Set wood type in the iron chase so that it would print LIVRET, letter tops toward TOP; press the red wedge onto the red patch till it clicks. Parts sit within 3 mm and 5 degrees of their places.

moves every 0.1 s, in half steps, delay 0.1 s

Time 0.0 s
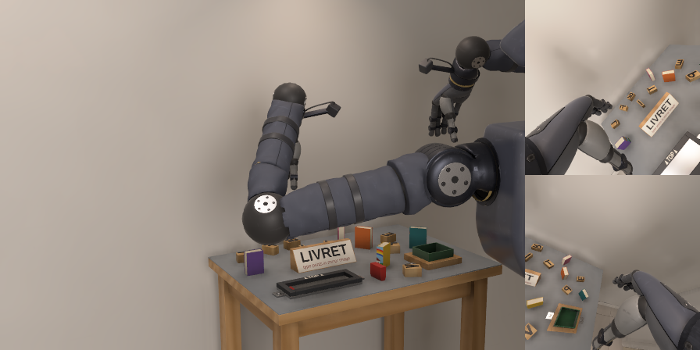C512 R609557628500600500487500599096t515488623i521606624m504606625r487607622l472604602e692519617 L514578611500600500512500401096t515512623i521394624m504394625r487393622l472396602e499578525

hold
R500496500 L500496500
R500488500e500488500 L500488500e500488500
R500476500e500476500 L500476500e500476500
R501466498e500466500 L501464498e500466500
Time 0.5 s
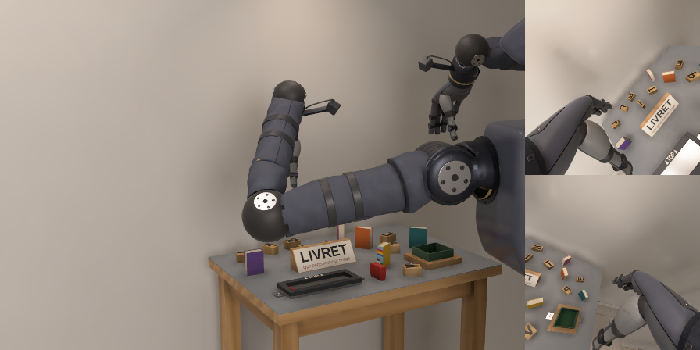C512 R609555628500600500487500599096t515488623i521606624m504606625r487607622l472604602e692518616 L514576611500600500512500401096t515512623i521394624m504394625r487393622l472396602e499577525

R501456498e500460500 L501456498e500456500
R501446498e500454497 L500446500e499448502
R502452501e500456497 L500452500e499452502
R500462500e500462500 L500462500e500462500
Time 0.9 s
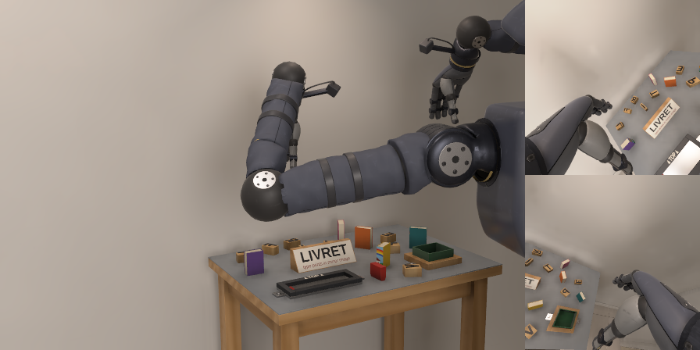C512 R610544628500600500487500599096t515488623i521606624m504606625r487607622l472604602e692507616 L514565611500600500513500401096t515512623i521394624m504394625r487393622l472396602e498565526

R500464500e500462500 L502464501e500464500
R500464500e500462500 L502464501e500464500
R502462501e500462500 L501462498e500462500
R503462500e502462501 L501462498e500464500
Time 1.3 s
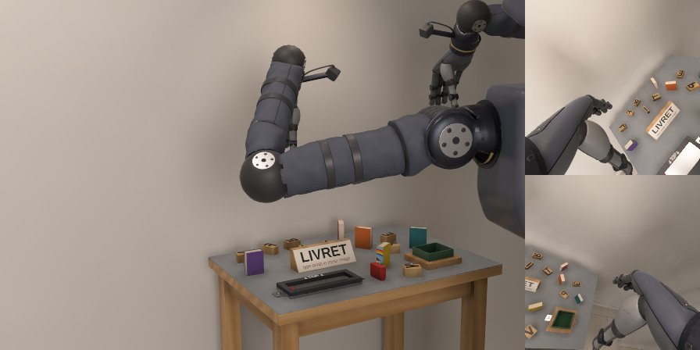C512 R609537628500600500487500599096t515488623i521606624m504606625r487607622l472604602e692500616 L514558611500600500512500401096t515512623i521394624m504394625r487393622l472396602e498559526

R501460498e500460500 L500460500e500462500
R500460500e500460500 L500460500e500460500
R500460500e500460500 L500460500e500460500
R500460500e500460500 L500460500e500460500
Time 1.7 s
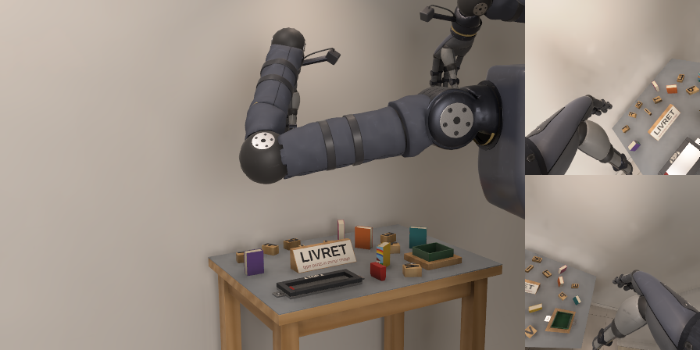C512 R610527628500600500487500599096t515488623i521606624m504606625r487607622l472604602e692490616 L514548611500600500512500401096t515512623i521394624m504394625r487393622l472396602e499548526

R500462500e500462500 L500462500e500462500
R500462500e500462500 L501462498e500462500
R500464500e500462500 L501464498e500464500
R501464498e500462500 L500462500e500462500
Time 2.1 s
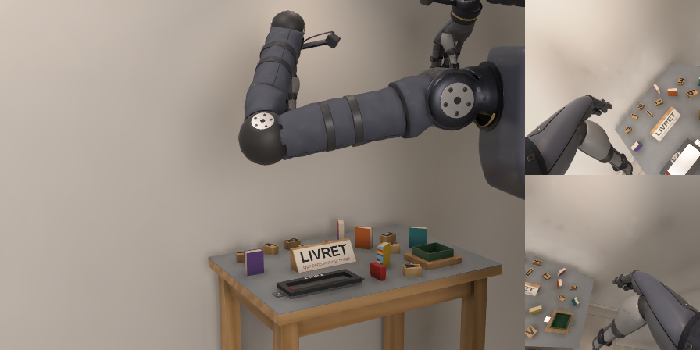C512 R609519628500600500487500599096t515488623i521606624m504606625r487607622l472604602e692483616 L514541611500600500512500401096t515512623i521394624m504394625r487393622l472396602e499542526

R501464498e500464503 L500464500e500464500
R500470500e500464503 L502470501e503470500
R500482500e500476503 L502482501e503482500
L500494500
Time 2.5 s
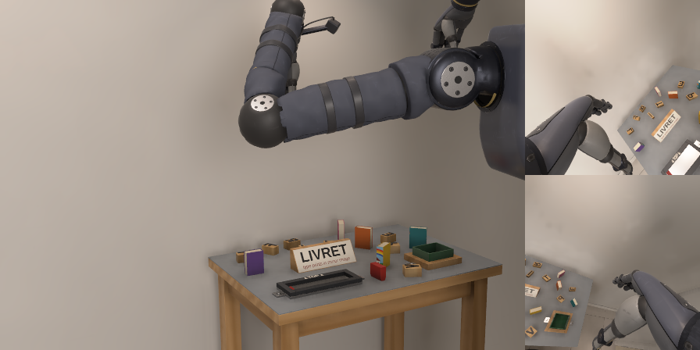C512 R609512628500600500487500599096t515488623i521606624m504606625r487607622l472604602e692474617 L514533611500600500512500401096t515512623i521394624m504394625r487393622l472396602e499533526

hold
hold
hold
hold
hold
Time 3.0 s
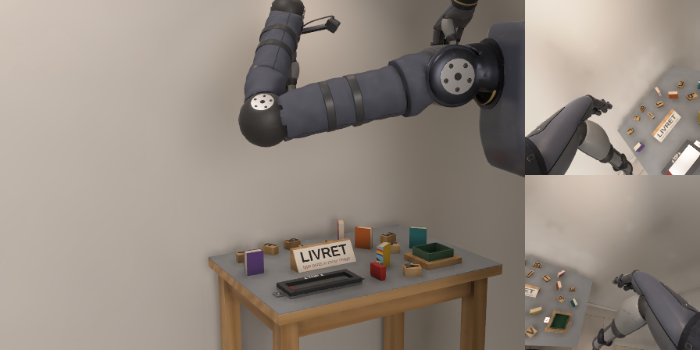C512 R609512628500600500487500599096t515488623i521606624m504606625r487607622l472604602e692474617 L514534611500600500512500401096t515512623i521394624m504394625r487393622l472396602e499533526

Li499500500m500510500r500504501
Li497500500m500534493r500524499l501512505
Li495500500m501555471r501558481l505543504
Li495500500m502550457r502560455l507563481
Lm502528461r502539451l505551456
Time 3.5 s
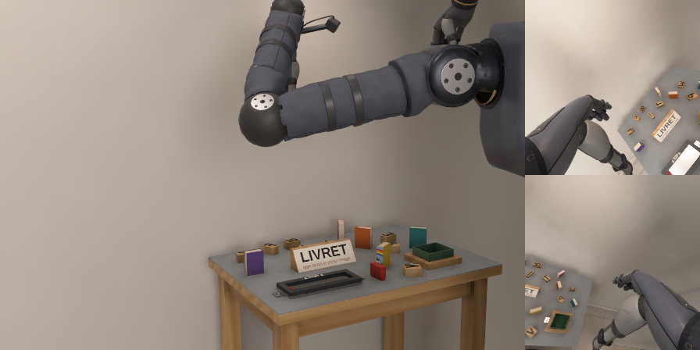C512 R609512628500600500487500599096t515488623i521606624m504606625r487607622l472604602e692474617 L514533611500600500512500401085t515512623i518395624m504429617r487422620l473412608e499533526

Lm501508479r502512467l503523458
Lm501503492
Lm500500495l500499491
Lm500500496r500499495l500499495
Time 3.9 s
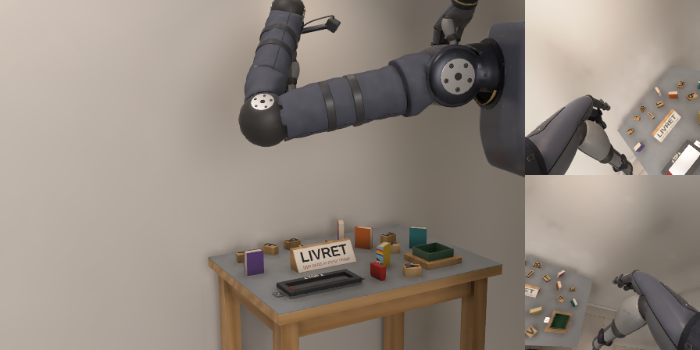C512 R609512628500600500487500599096t515488623i521606624m504606625r487607622l472604602e692474617 L514533611500600500512500401071t515512623i515395624m506457578r490461571l479462564e499533526

hold
L500502500500498500500t500494502i500512502
L496512505500492500500t500488502i500517502
L490532510501482498500t500489501i500516501
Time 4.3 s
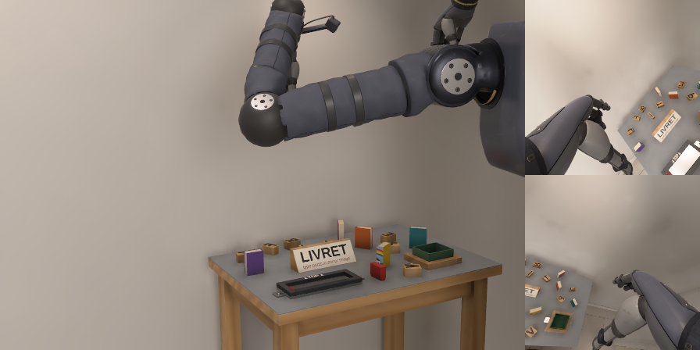C512 R609512628500600500487500599096t515488623i521606624m504606625r487607622l472604602e692474617 L514534611500600500513500401069t515511623i515397624m506457575r490460567l478461560e499533526

L479560519501466496500t500489500i500511500
L472584528501452496500t500491500i500511500
L466598532501444496500t500490500i500505500
L465602533503440497500t500489500i500504500
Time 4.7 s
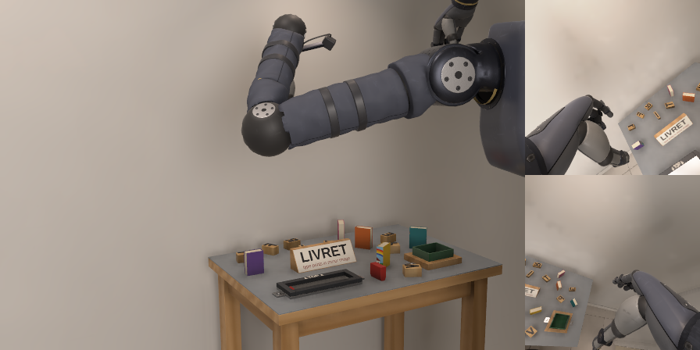C512 R609512628500600500487500599096t515488623i521606624m504606625r487607622l472604602e692474617 L509546615502600501536500407045t515497625i515416626m506457575r490460566l478461560e500538525

L465602533504438498500t500498500e496486505
L463602532504438498500t500492500i501513499m500500498r500500498l500500499e496494520
L463602532504438498500t500498500i500502500m500500499r500500499l501500500e507534539
L465602533505440497500e522574552
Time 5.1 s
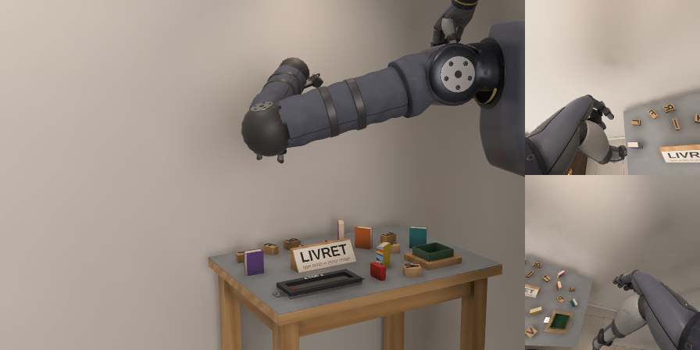C512 R609512628500600500487500599096t515488623i521606624m504606625r487607622l472604602e692474617 L502568622504600504574499433035t515489625i515422626m506456574r490460566l478461559e500538526

L466604535506440499500t500499499m500500501r500500501l500500501e534588556
L466604535506438499500
L466602535506438499500t500499500
L468602533504440501500
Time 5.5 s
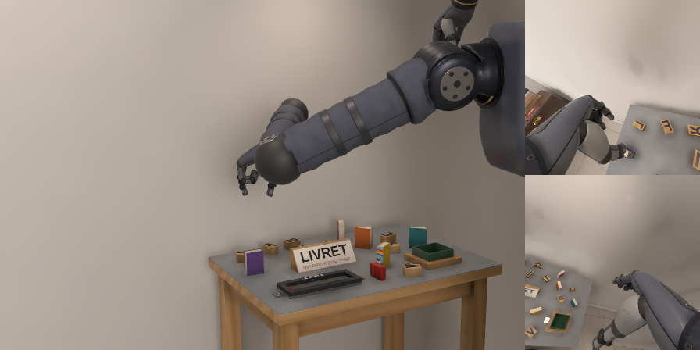C512 R609512628500600500487500599096t515488623i521606624m504606625r487607622l472604602e692474617 L494591630503599510596500473031t515485624i515422626m506457574r490460566l479461560e507555538

L467598530504444501500
L473584524504452501500
L484558516502468501500
L492532506502484501500
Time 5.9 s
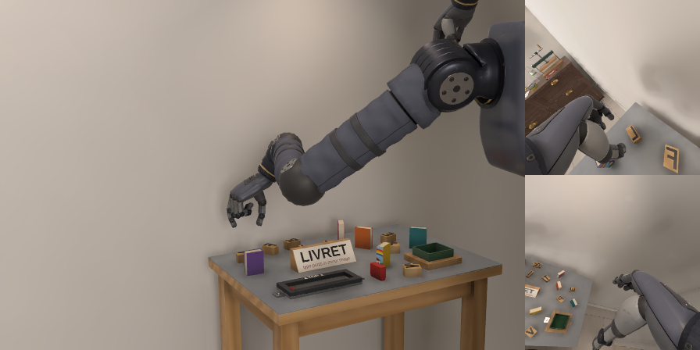C512 R609512628500600500487500599096t515488623i521606624m504606625r487607622l472604602e692474617 L487612637499599513599499514031t515485625i515422626m506457574r490460566l478461560e518568553

L496510502502494501500
hold
hold
hold
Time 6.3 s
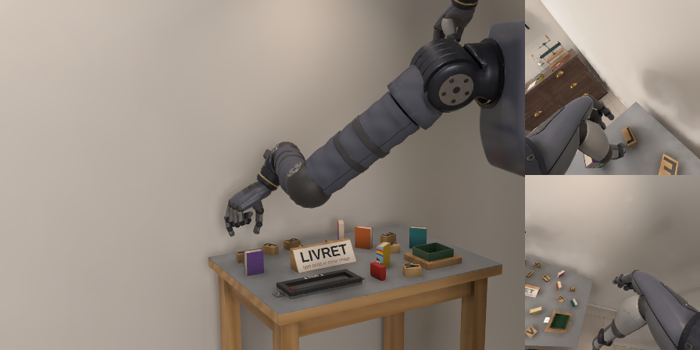C512 R609512628500600500487500599096t515488623i521606624m504606625r487607622l472604602e692474617 L486616638497599514598500521031t515485625i515422626m506457574r490460566l478461560e521570556

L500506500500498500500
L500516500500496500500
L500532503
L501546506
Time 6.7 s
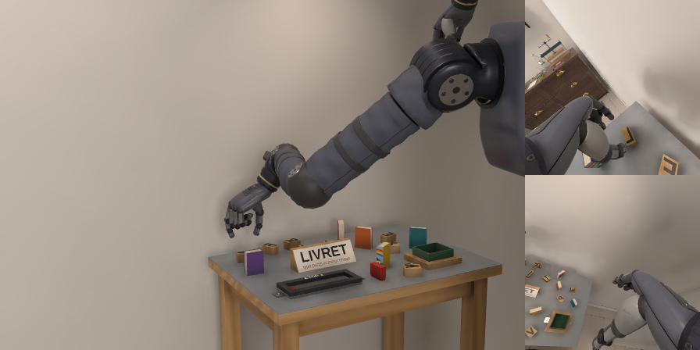C512 R609512628500600500487500599096t515488623i521606624m504606625r487607622l472604602e692474617 L486618638497599514597500522031t515485625i515422626m506457574r490460566l478461560e521570556

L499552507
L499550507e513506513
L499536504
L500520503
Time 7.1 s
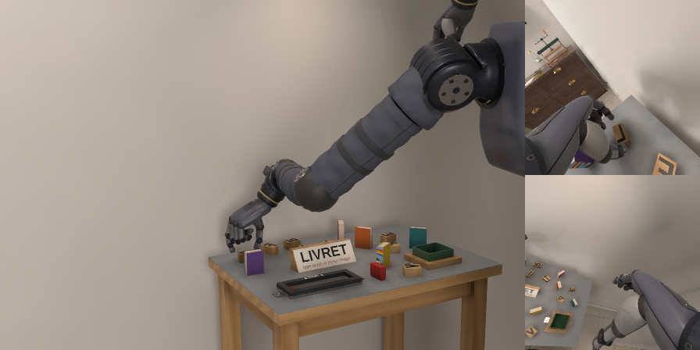C512 R609512628500600500487500599096t515488623i521606624m504606625r487607622l472604602e692474617 L486628639497599513597500523031t515485625i515422626m506457574r490460566l478461560e525572559

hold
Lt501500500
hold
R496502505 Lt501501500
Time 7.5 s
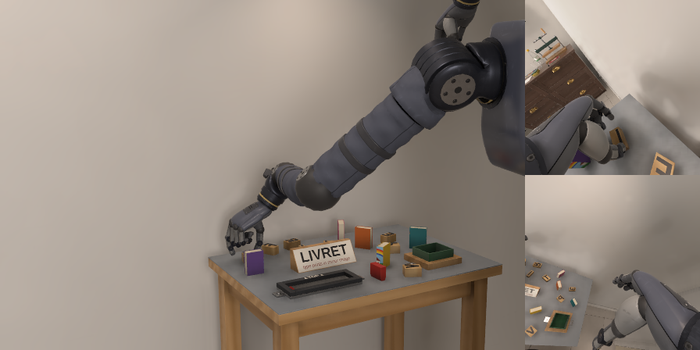C512 R610512627500600500487500599096t515488623i521606624m504606625r487607622l472604602e692474617 L486629640497599514597499522030t514485624i515422626m506457574r490460566l478461560e525572559

hold
L503504497494500501500
L507490498490500500500
L512464502484500500500t501501501
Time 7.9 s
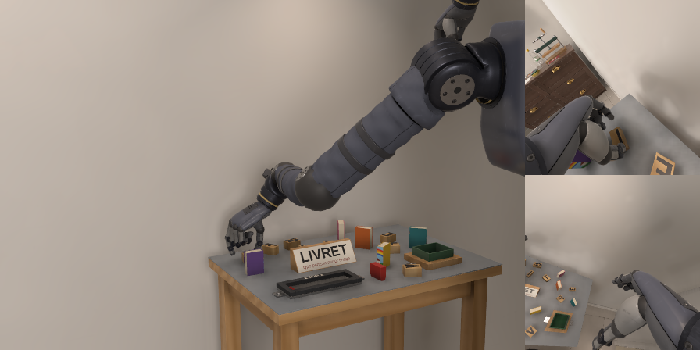C512 R610512628500600500487500599096t515488623i521606624m504606625r487607622l472604602e692474617 L486629639498599513597499522031t515485624i515422626m506457574r490460566l478461560e525572559

L517440501481500498500t500500501
L516444500484500497500
L510466498488500498500t499499500
L504486498
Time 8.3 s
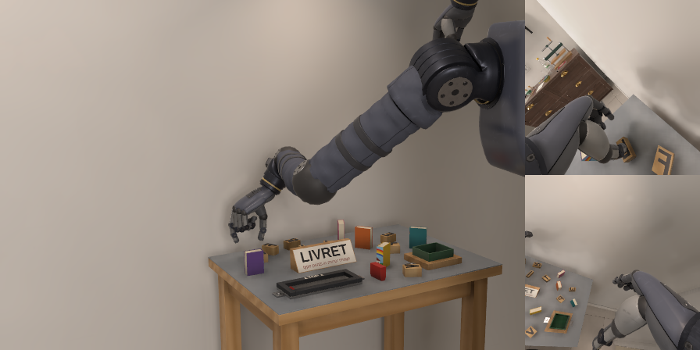C512 R610512628500600500487500599096t515488623i521606624m504606625r487607622l472604602e692474617 L489620639499600501597501522031t516486625i515422626m506457574r490460566l478461560e524569564

hold
hold
L500500500
L503498500
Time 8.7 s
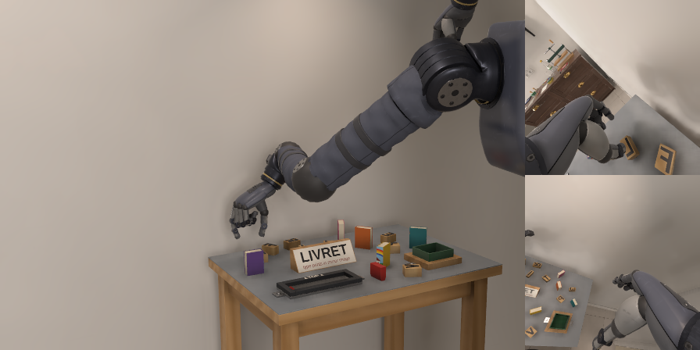C512 R609512628500600500487500599096t515488623i521606624m504606625r487607622l472604602e692474617 L489618639500600499597501522031t515485625i515422626m506457574r490460566l478461560e524569564

L514498499500494500500
L525502495501488498500
L528518494501488498500
L524536493500490500500
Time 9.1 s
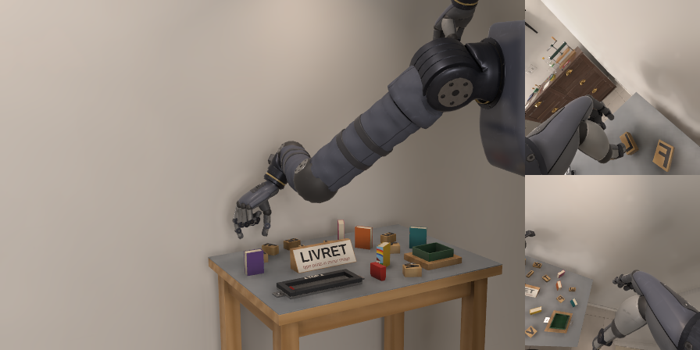C512 R609512628500600500487500599096t515488623i521606624m504606625r487607622l472604602e692474617 L493618638500600500596500528031t515485625i515422626m506457574r490460566l478461560e526571565

L513550497500494500500
L503554500
L501542498
L500524500
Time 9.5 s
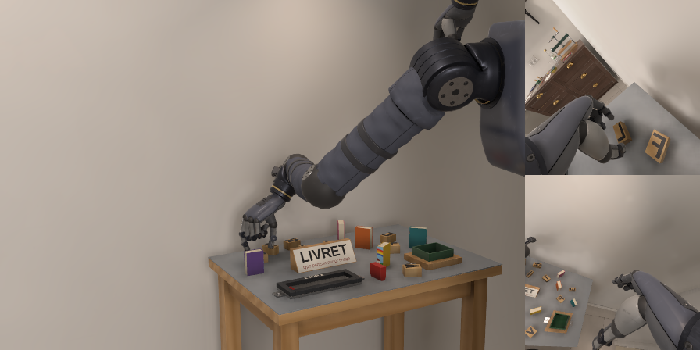C512 R610512628500600500487500599096t515488623i521606624m504606625r487607622l472604602e692474617 L495628638500600500595500531031t515485625i515422626m506457574r490460566l478461560e530573566

L500510500
hold
hold
Lt500495500i500505500
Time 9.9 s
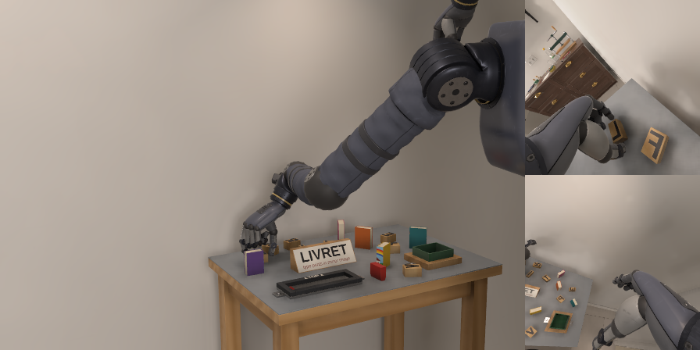C512 R610512628500600500487500599096t515488623i521606624m504606625r487607622l472604602e692474617 L495631638500600500595500531031t515485625i515422626m506457574r490460566l478461560e531574566

hold
Lt500495500i500505500
Lt500495500i500506500
Lt500495500i500506500
Lt500498499i500502499
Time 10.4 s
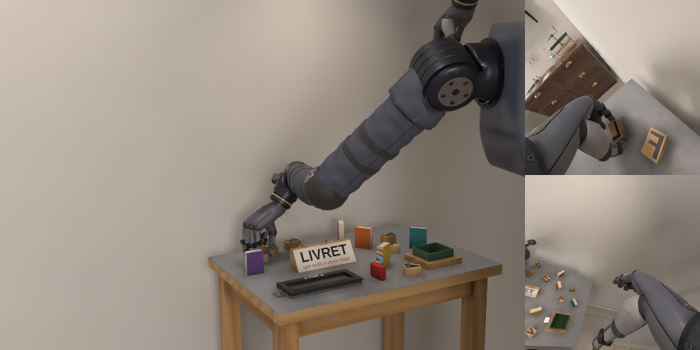C512 R609512628500600500487500599096t515488623i521606624m504606625r487607622l472604602e692474617 L495631638500600500595500531023t515480625i515427626m506457574r490460566l478461560e530574566

Lt501492498i501508498m500500499r500500499l501500499
Lt501486497i502514497m500500497r500500497l501500497
Lt501482496i502517496
Lm500500497r500500497l501500497
L500492500t501482496i501517496m500500497r500500497l501500497
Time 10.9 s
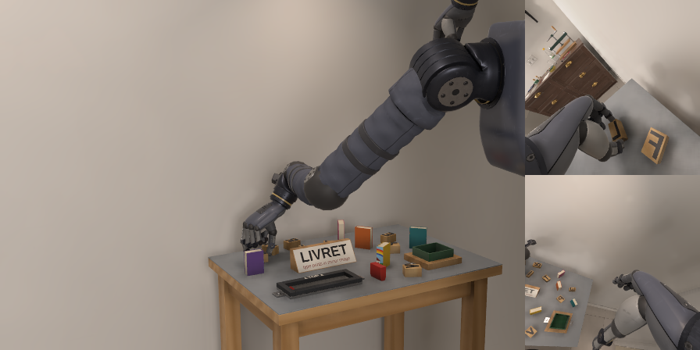C512 R609512628500600500487500599096t515488623i521606624m504606625r487607622l472604602e692474617 L495631638500600500595500531021t515479624i516429625m506456572r490460564l479461558e530574566

L500480500m500500497r500500497e490492497
L500456500i502517496m500500497r500500497l500500498e481488495
L501424498m500500497r500500497l500500498e477482494
L508418494500506500500
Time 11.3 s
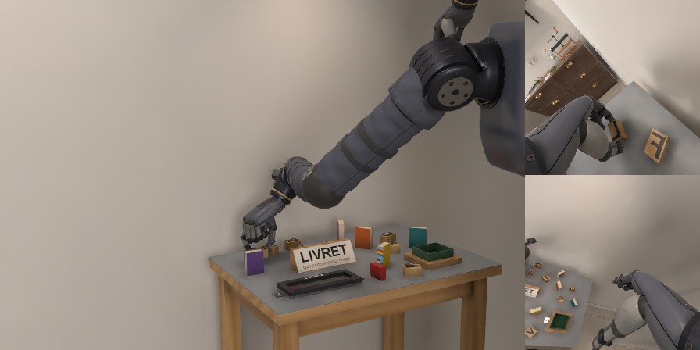C512 R609512628500600500487500599096t515488623i521606624m504606625r487607622l472604602e692474617 L495626638500600500595500531021t515478624i515429625m506456568r490460561l479461555e528572565

L522440482500518503500m500500497r500499497l500499498
L541468466499534504500
L558488452499550504500
L570498441499560504500m500499498r499499499l500499499
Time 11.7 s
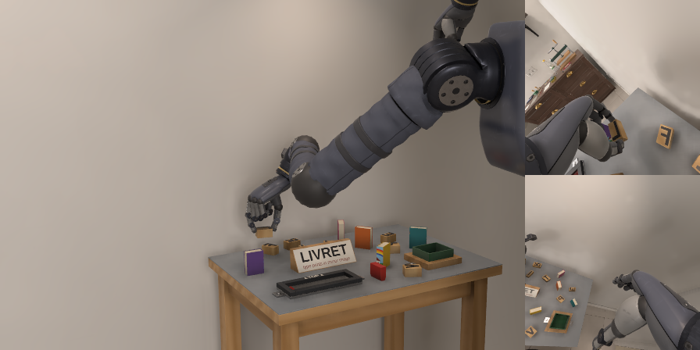C512 R610512628500600500487500599096t515488623i521606624m504606625r487607622l472604602e692474617 L500613634498600500598502517021t515478624i515429625m506456565r490459557l479460552e523571557

L575500437499564504500e458476400
L575500437501566506500
L576502439502566504500t502482496r500498499l500499499
L576500439502564504500
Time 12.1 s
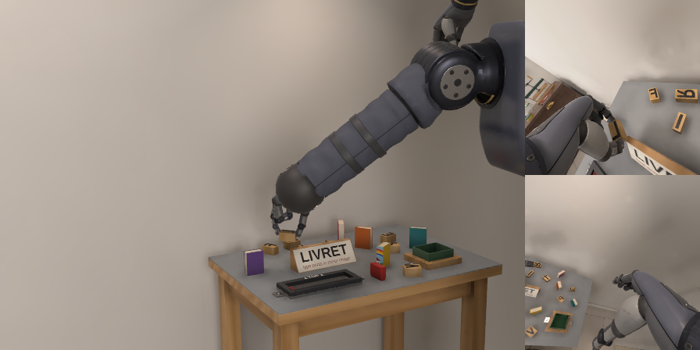C512 R609512628500600500487500599096t515488623i521606624m504606625r487607622l472604602e692474617 L515613620493600502595507471021t515478624i515429625m506455563r490459557l478459551e514566536

L575500437502564504500
L574500439503564503500
L572500438505564504500e462404464
L566504445504556501500
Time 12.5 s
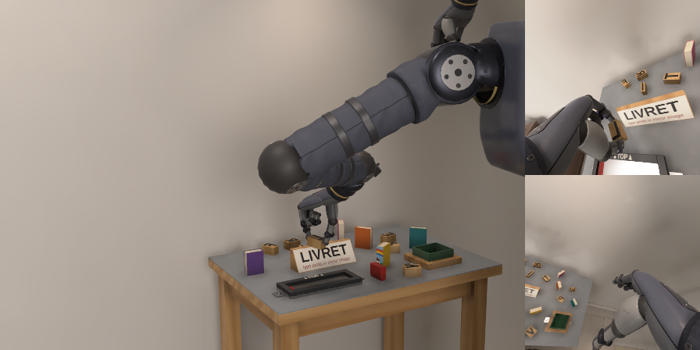C512 R609512628500600500487500599096t515488623i521606624m504606625r487607622l472604602e692474617 L531613607492599507570511429021t515478624i515429625m506455563r490457556l478458551e506552521

L551514457503544500500
L532532474502528501500
L513550490500514500500
L503554497
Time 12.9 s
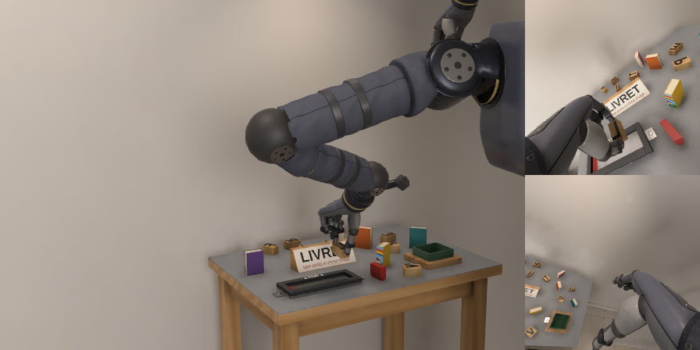C512 R610512628500600500487500599096t515488623i521606624m504606625r487607622l472604602e692474617 L543616597493599512542514410021t515478624i515429625m506455563r490457556l478458551e502540518

L498538499
L500520500
hold
hold
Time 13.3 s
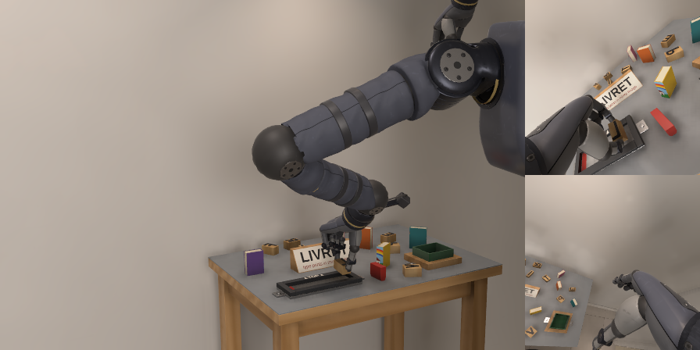C512 R609512628500600500487500599096t515488623i521606624m504606625r487607622l472604602e692474617 L543625597494599512540513409021t515478624i515429625m506455563r490457556l478458551e505547515

L500500500
hold
L502502501502500501500
L504508501502498501500
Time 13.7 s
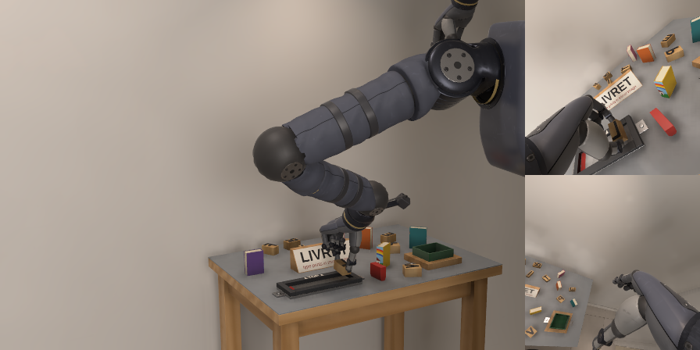C512 R609512628500600500487500599096t515488623i521606624m504606625r487607622l472604602e692474617 L543625597494599512540513409021t515478624i515429625m506455563r490457556l478458551e505547515

L506510502500498503500
L505510504
L503508500
L503504497
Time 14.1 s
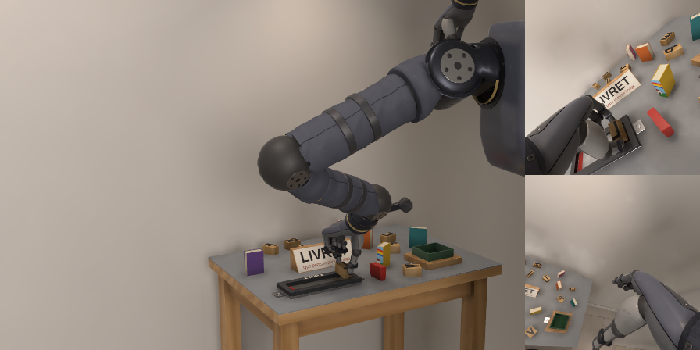C512 R610512628500600500487500599096t515488623i521606624m504606625r487607622l472604602e692474617 L544627598493599512541514410021t515478624i515429625m506455563r490457556l478458551e506551514

L501502498497500497500
L500502503491500495500
L498502506485500493500
L498504506482500493500
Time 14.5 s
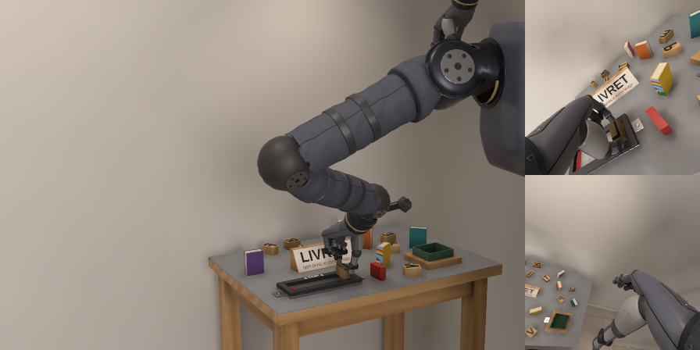C512 R609512628500600500487500599096t515488623i521606624m504606625r487607622l472604602e692474617 L544628597495600508541509409021t515478624i515429625m506455563r490457556l478458551e506551515

L499504504487500494500
L500506503
hold
L502504501
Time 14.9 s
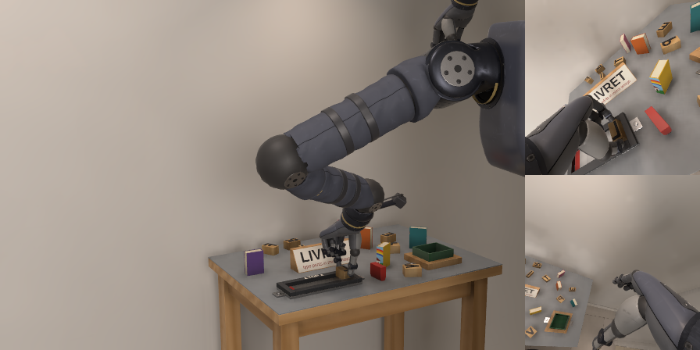C512 R609512628500600500487500599096t515488623i521606624m504606625r487607622l472604602e692474617 L544629598498600500541501409021t515478624i515429625m506455563r490457556l478458551e506551518

L505502504
hold
L504500501
hold
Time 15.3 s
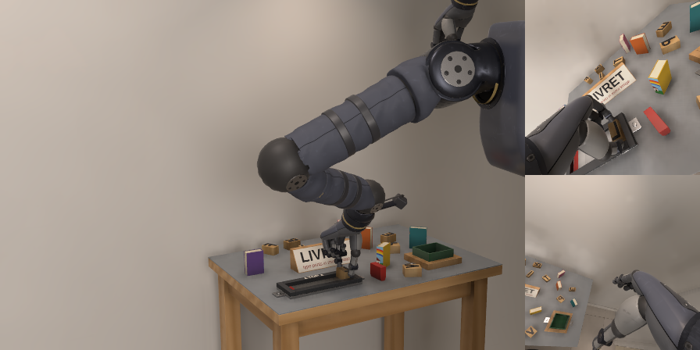C512 R609512628500600500487500599096t515488623i521606624m504606625r487607622l472604602e692474617 L545630598498600500541501409021t515478624i515429625m506455563r490457556l478458551e506552518

hold
Lt502487497i501513497
Lt501495499i501504499
Lt500501500i500499500
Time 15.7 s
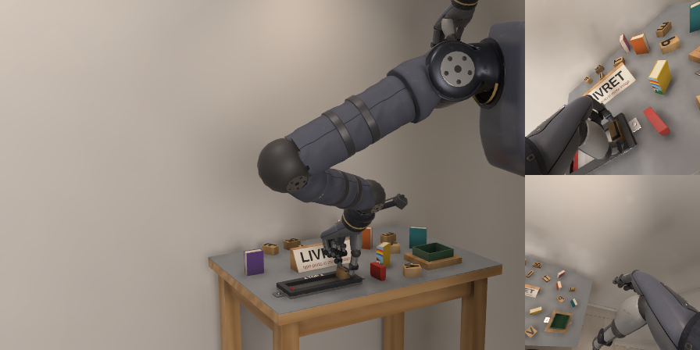C512 R609512628500600500487500599096t515488623i521606624m504606625r487607622l472604602e692474617 L545630598498600500541501409021t514479624i515429625m506455563r490457556l478458551e506553518

Lt500502500i500498500
Lt500503500i500497500
Lt500504500i500496500
Lt501505500i501495500m500501505r500502504l500502504
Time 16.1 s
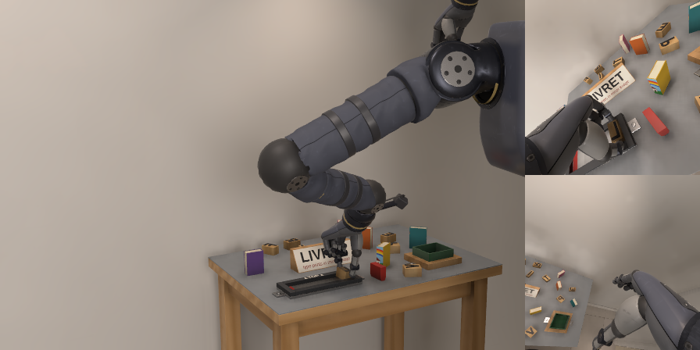C512 R609512628500600500487500599096t515488623i521606624m504606625r487607622l472604602e692474617 L545630598498600500541501409026t514481624i515426625m506455563r490457556l478458551e507553518

Li500496500m500502507r500501504l500501503
Lt501502500i500498500m500502508r500502507l501502506
Lm500500506
L500498500m500499504r500500504l500500503
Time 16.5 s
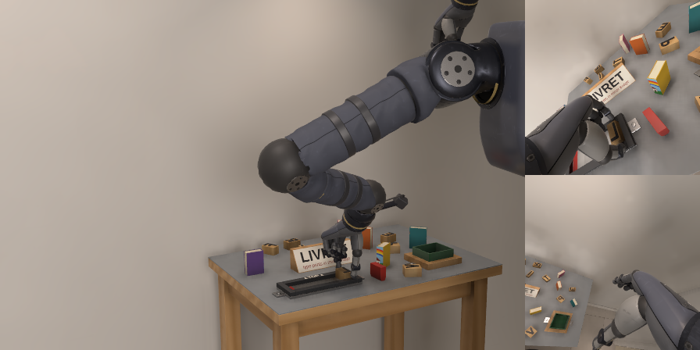C512 R609512628500600500487500599096t515488623i521606624m504606625r487607622l472604602e692474617 L545630598498600500541501409031t515485624i515421625m506458571r490459561l478460555e507553518

L500486500r500500502l500500502
L499470502r500500502l500500502
L498446506m500500501
L494432516500502500500r500500502
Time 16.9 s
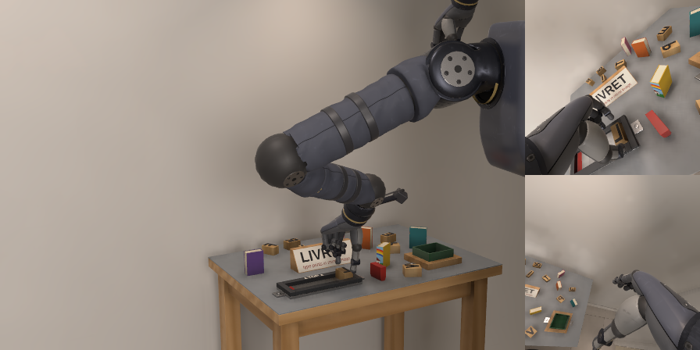C512 R609512628500600500487500599096t515488623i521606624m504606625r487607622l472604602e692474617 L545623599498600500541501409031t515485624i515421625m506456574r490459565l478460559e504548519

L482448544500504500500l501501501
L468474577498504499500
L459492601500506497500
L455498611501508498500e512540551
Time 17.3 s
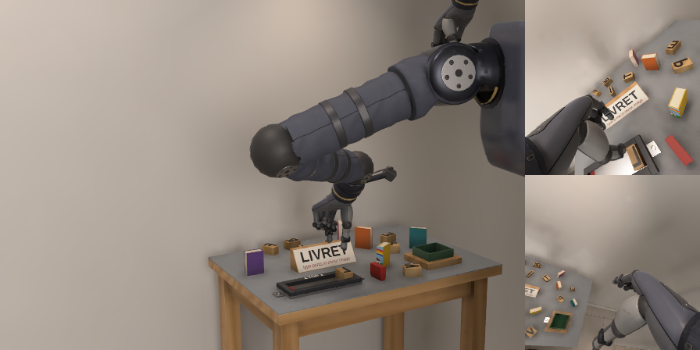C512 R610512628500600500487500599096t515488623i521606624m504606625r487607622l472604602e692474617 L540616611499600500539500408031t515486624i515421625m506457574r490459566l479461560e503547523

L454500612501506498500
L454498610500506500500
L456500607500508500500
L461502598503506500500
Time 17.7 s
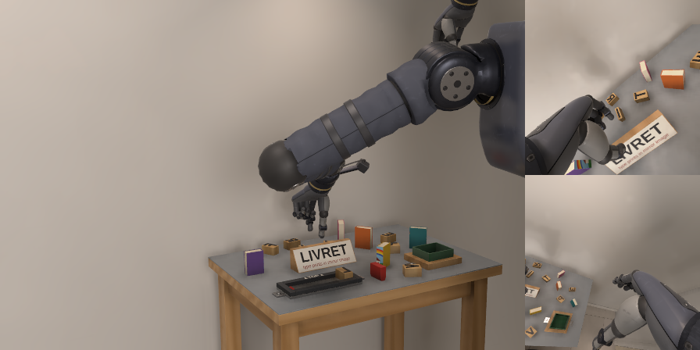C512 R609512628500600500487500599096t515488623i521606624m504606625r487607622l472604602e692474617 L530615635500600499534499406031t515485624i515421625m506457574r490459566l479461560e507556536

L471504570503504500500
L482506537
L491504514
hold
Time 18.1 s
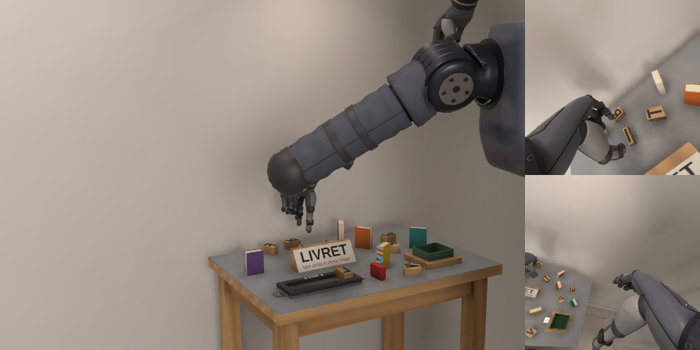C512 R609512628500600500487500599096t515488623i521606624m504606625r487607622l472604602e692474617 L525616649500600500531500405031t515485624i515421625m506457574r490459566l479461560e511561547

L501500498
hold
L500502500
L500506500
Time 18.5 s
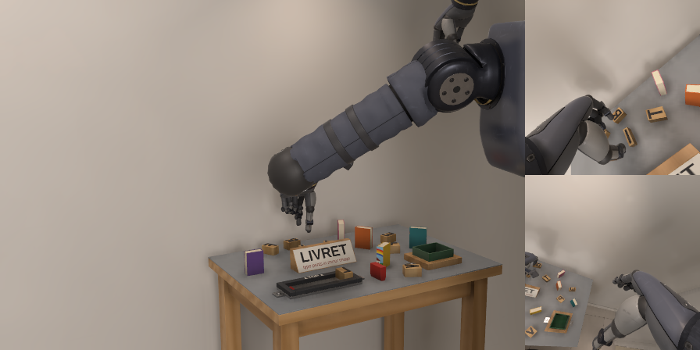C512 R609512628500600500487500599096t515488623i521606624m504606625r487607622l472604602e692474617 L525616649500600500531500405031t515485624i515421625m506457574r490459566l479461560e512561547

L500514500500502500500
L501532498
L501548498
L500554500
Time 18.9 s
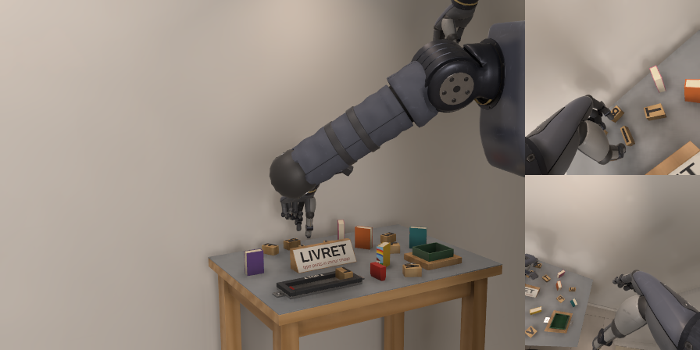C512 R609512628500600500487500599096t515488623i521606624m504606625r487607622l472604602e692474617 L525622649500600500530500405031t515485624i515421625m506457574r490459566l479461560e512562547

L500550500
L501536498
L501520498
L500508500
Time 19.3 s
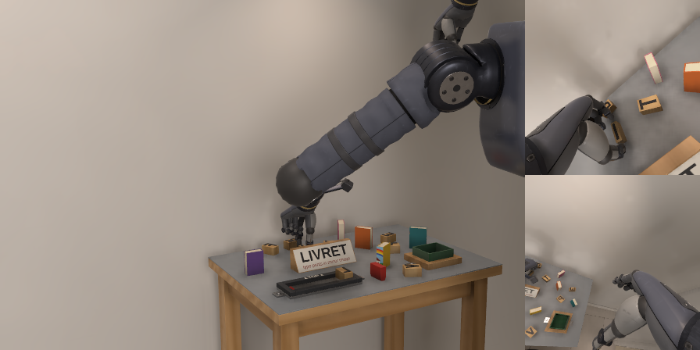C512 R609512628500600500487500599096t515488623i521606624m504606625r487607622l472604602e692474617 L525631649500600500530500405031t515485624i515421625m506457574r490459566l479461560e515567548

hold
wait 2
Lt500495500i500505500
hold
Lt500495500i500505500
